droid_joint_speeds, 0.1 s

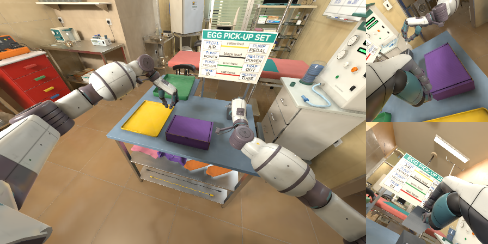R joints 62 37 -59 106 -42 -55 87, 845 -95 190, 86 2 -50, 50 1 86, 0, tips 22 48 152, 29 64 154, 6 64 154. L joints 84 50 -56 83 100 -78 -54, 763 277 174, -1 2 -100, -17 99 2, 4, tips 21 -46 154, 30 -70 155, 6 -71 154. Torso joints 487. Base. Head 16 44. Camera 190 23 635, 69 20 -69, 28 -96 0

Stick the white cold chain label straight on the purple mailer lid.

[-0.05, -0.25, -0.10, 0.22, -0.09, -0.35, -0.25, 1.00, 0.000, 0.000, 0.000, 0.000, 0.000, 0.000, 0.000, 0.000, 0.000, 0.03, 0.01, 0.01, 0.03, 0.00, -0.01, 0.02, 0.97, 0.000, 0.000, 0.000, 0.000, 0.000, 0.000, 0.000, 0.000, 0.000, -0.010, 0.000, 0.000, 0.00, 0.00, 0.00]
